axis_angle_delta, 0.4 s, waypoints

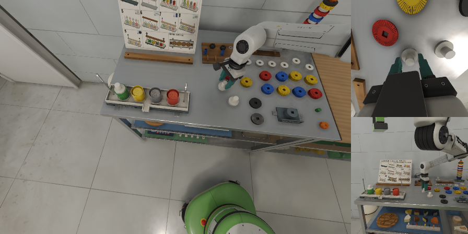R 755 -220 40, 0 0 -100, -100 1 0, 46. Base. Head -24 69. Camera 493 172 583, 33 -15 -93, -41 -91 0

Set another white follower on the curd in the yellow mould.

position: 0.0 0.0 -0.4; rotation: -0.24 -0.80 -0.55 0.1; gripper: 1.6
base: 0.0 0.0 0.0
